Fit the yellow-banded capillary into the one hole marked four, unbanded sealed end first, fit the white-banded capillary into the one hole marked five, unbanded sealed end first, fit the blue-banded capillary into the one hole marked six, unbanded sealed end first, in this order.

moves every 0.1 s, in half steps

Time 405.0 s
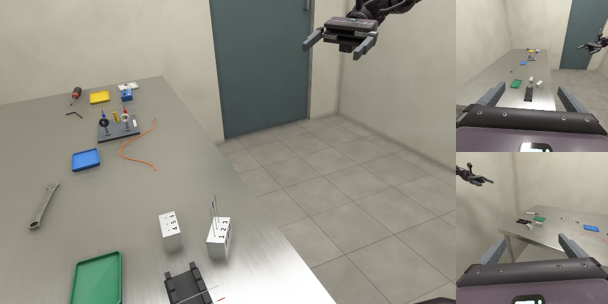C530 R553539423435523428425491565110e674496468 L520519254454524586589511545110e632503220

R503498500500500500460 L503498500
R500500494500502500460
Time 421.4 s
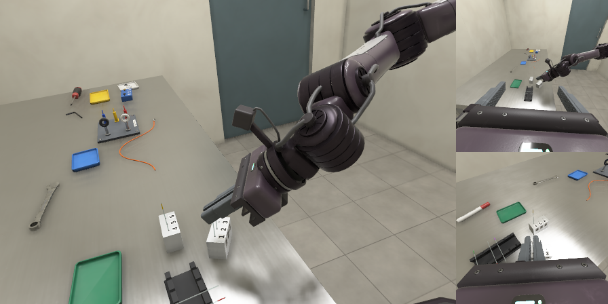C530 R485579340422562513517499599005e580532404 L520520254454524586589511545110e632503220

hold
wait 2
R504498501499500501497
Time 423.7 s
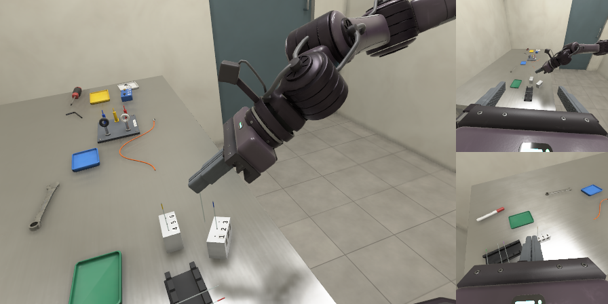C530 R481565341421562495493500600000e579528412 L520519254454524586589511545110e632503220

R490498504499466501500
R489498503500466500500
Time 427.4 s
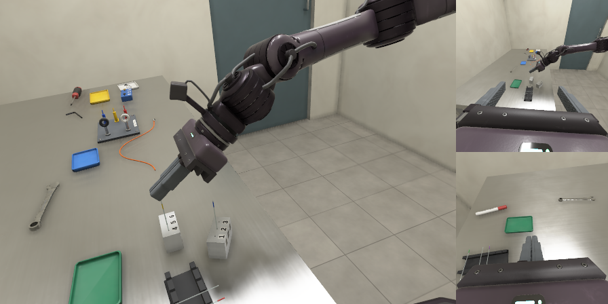C530 R464574348425562475468500595000e577524412 L520520254454524586589511545110e632503220

R503522500
R503518500
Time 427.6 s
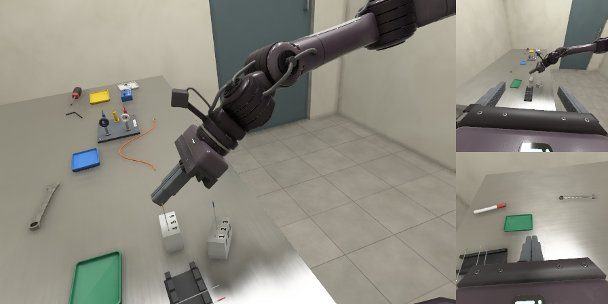C530 R464577348425562475468500595000e577525411 L520520254454524586589511545110e632503220

R504512501
R503506503
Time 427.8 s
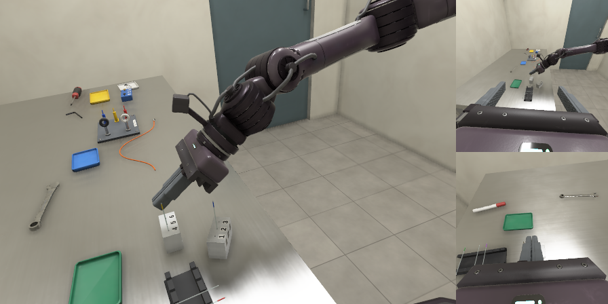C530 R464578348425562475468500595000e578525411 L520520254454524586589511545110e632503220

R503502503
hold
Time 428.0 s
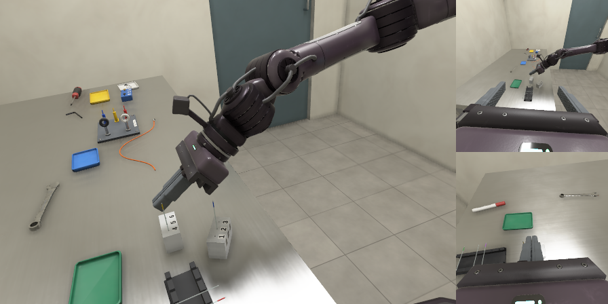C530 R464579348425562475468500595000e578526410 L520520254454524586589511545110e632503220

hold
R504498501500500500507
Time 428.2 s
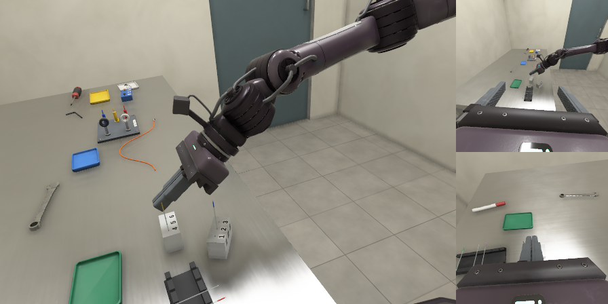C530 R464579348425561475468500595000e578526410 L520520254454524586589511545110e632503220

hold
hold
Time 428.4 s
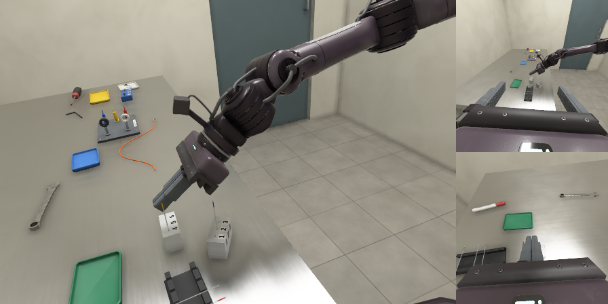C530 R464579348425561475468500595000e578526411 L520520254454524586589511545110e632503220

hold
hold
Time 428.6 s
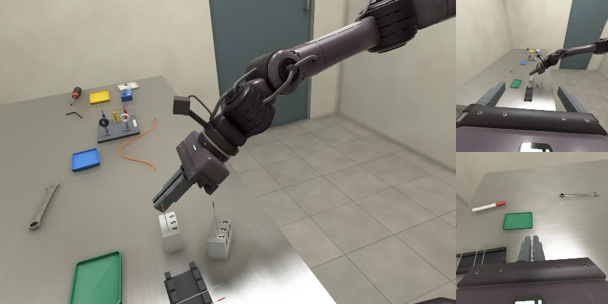C530 R464579348425562475468500595005e578526411 L520520254454524586589511545110e632503220

R501498501
hold
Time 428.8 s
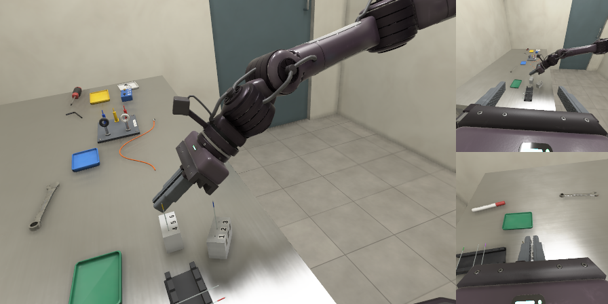C530 R464579348425562475468500595005e578526410 L520519254454524586589511545110e632503220

hold
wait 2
R508488503
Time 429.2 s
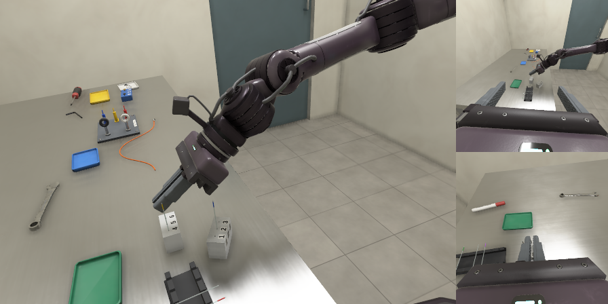C530 R464579348425562475468500595005e578526410 L520520254454524586589511545110e632503220

R514478503
R521462507
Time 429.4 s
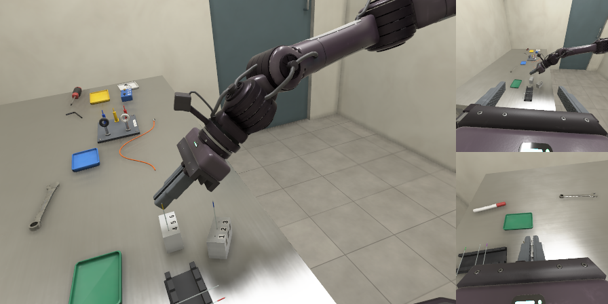C530 R465577348425562475468500595005e578525412 L520520254454524586589511545110e632503220

R530448510e507496533
R535448513499506501500
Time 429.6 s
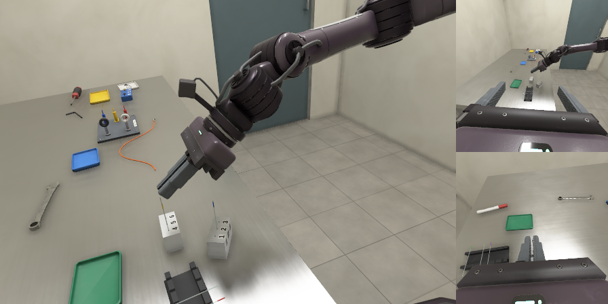C530 R468571349425561475468500595005e579525417 L520520254454524586589511545110e632503220

R541462513499512501500
R548478512500520503500
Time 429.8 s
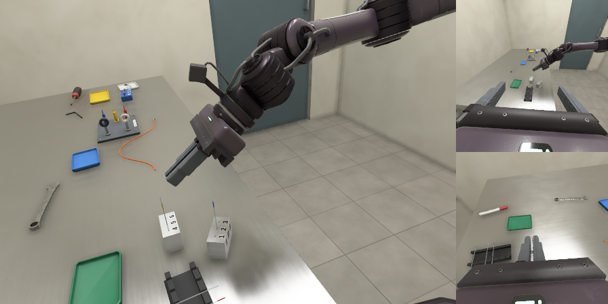C530 R472567351424561478472500596005e580525421 L520519254454524586589511545110e632503220

R556494512500526506500
R559506512500530506500
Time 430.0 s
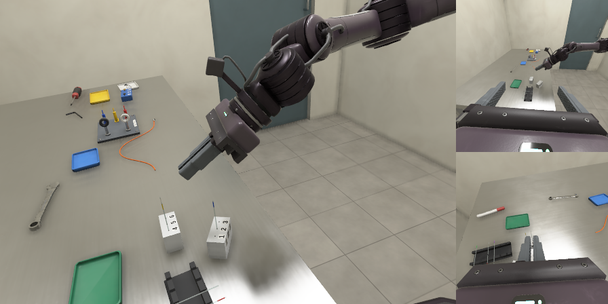C530 R478566352421559485482500598005e582527424 L520520254454524586589511545110e632503220

R561510514500532506500
R562512512500534506500
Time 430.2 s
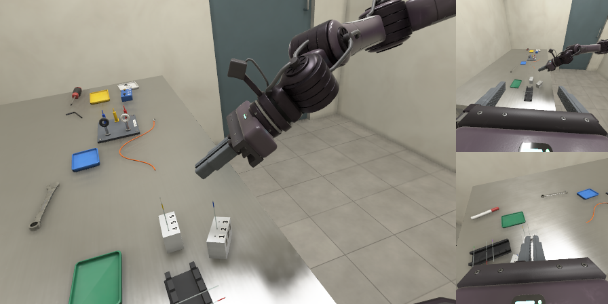C530 R484567354418558495494499600005e584530426 L520519254454524586589511545110e632503220

R562512512500532506500
R555512511499526504500
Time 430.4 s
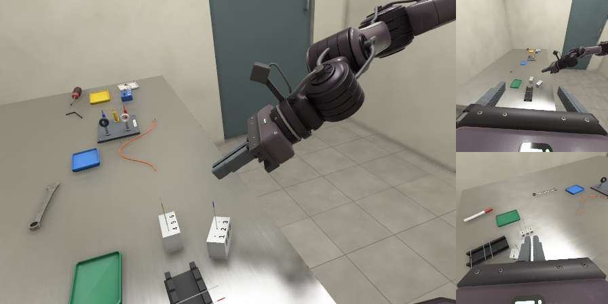C530 R491569355417556505506499600005e586533426 L520520254454524586589511545110e632503220

R548510509500520503500
R534506506501514501500
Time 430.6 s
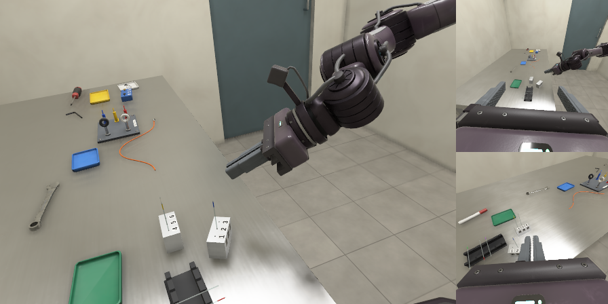C530 R496570356417555511514500599005e587535426 L520520254454524586589511545110e632503220

R520504503
R510500502500502500500
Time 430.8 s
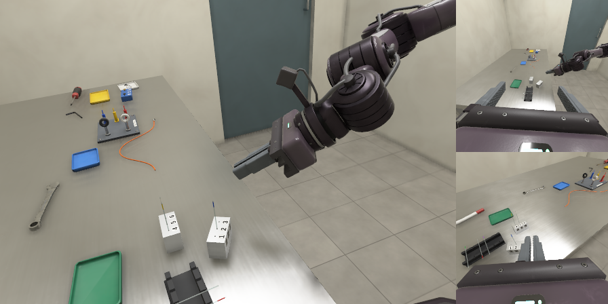C530 R498570356417555514516500599005e587536426 L520519254454524586589511545110e632503220

hold
hold
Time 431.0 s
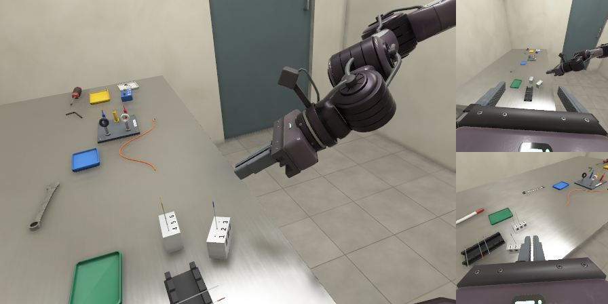C530 R499570356417555514517500599005e587536426 L520520254454524586589511545110e632503220

hold
R504500501
hold
